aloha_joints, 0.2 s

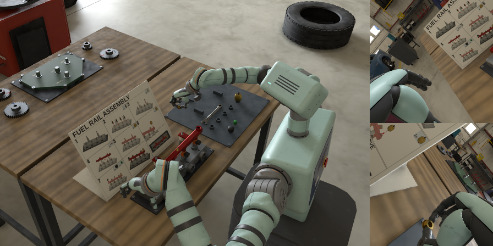R joints 64 58 -49 98 78 -78 61, 592 -207 86, 1 0 -100, 97 23 1, 5, tips 15 26 90, 15 50 91, 5 38 54. L joints -19 88 60 122 124 -104 60, 359 424 273, 0 0 -100, -100 0 0, 81, tips 13 10 103, 18 -89 104, 3 -89 105. Torso joints 239. Base. Camera -67 970 1170, 35 -67 -66, -87 -49 3
[-0.324, 1.542, 1.039, 2.134, 2.171, -1.813, 1.047, 1.00, 0.013, 0.010, 0.103, 0.018, -0.089, 0.104, 0.003, -0.089, 0.105, 1.120, 1.018, -0.862, 1.707, 1.362, -1.368, 1.071, 0.07, 0.015, 0.026, 0.090, 0.015, 0.050, 0.091, 0.005, 0.038, 0.054, 0.239, 0.000, 0.000, 0.000]

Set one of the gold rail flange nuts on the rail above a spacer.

[-0.324, 1.543, 1.038, 2.133, 2.170, -1.812, 1.046, 1.00, 0.013, 0.010, 0.103, 0.018, -0.089, 0.104, 0.003, -0.089, 0.105, 1.176, 1.024, -0.878, 1.844, 1.408, -1.482, 1.221, 0.00, 0.015, 0.030, 0.089, 0.016, 0.047, 0.090, 0.005, 0.038, 0.054, 0.239, 0.000, 0.000, 0.000]
